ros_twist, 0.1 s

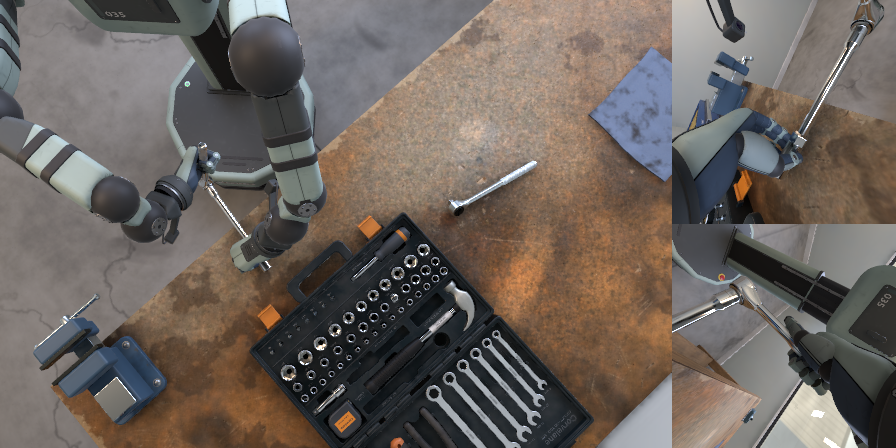R 369 167 97, -26 84 -48, -89 -41 -23, 0, tips 53 82 65, 19 37 50, 4 36 44, -10 34 39. L 527 213 20, 4 8 -100, -47 88 5, 15, tips 13 -25 104, 16 -54 105, 5 -52 105, -10 -49 102. Camera 568 378 984, -11 -1 -99, -6 100 0

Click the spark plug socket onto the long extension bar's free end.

right_twist: {linear: {x: 0.000, y: 0.000, z: 0.000}, angular: {x: 0.05, y: -0.01, z: 0.04}}
right_gripper: {position: 0.000}
right_thumb: {thumb_x: 0.000, thumb_y: 0.000, thumb_z: 0.000}
right_index: {index_x: 0.000, index_y: 0.000, index_z: 0.000}
right_middle: {middle_x: 0.000, middle_y: 0.000, middle_z: 0.000}
right_ring: {ring_x: 0.000, ring_y: 0.000, ring_z: 0.000}
left_twist: {linear: {x: 0.000, y: 0.000, z: 0.000}, angular: {x: 0.00, y: 0.00, z: 0.00}}
left_gripper: {position: 0.001}
left_thumb: {thumb_x: 0.000, thumb_y: 0.000, thumb_z: 0.000}
left_index: {index_x: 0.000, index_y: 0.000, index_z: 0.000}
left_middle: {middle_x: 0.000, middle_y: 0.000, middle_z: 0.000}
left_ring: {ring_x: 0.000, ring_y: 0.000, ring_z: 0.000}
